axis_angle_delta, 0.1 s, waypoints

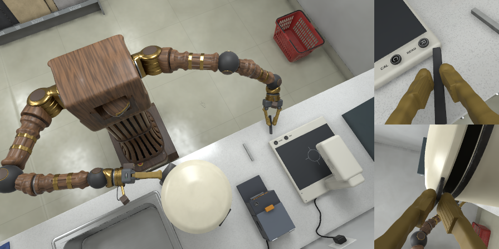R 512 67 1282, 37 93 -4, -6 -2 -100, 4. L 472 676 982, 75 -29 -60, -36 -93 0, 10. Camera 641 109 2177, -27 14 -95, 43 90 1

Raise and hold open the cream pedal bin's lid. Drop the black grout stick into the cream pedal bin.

right position: 0.0 0.0 3.4; rotation: -0.30 0.95 -0.02 2.5; gripper: 0.0
left position: 2.0 -3.9 8.1; rotation: -0.14 0.52 -0.84 0.3; gripper: 0.0
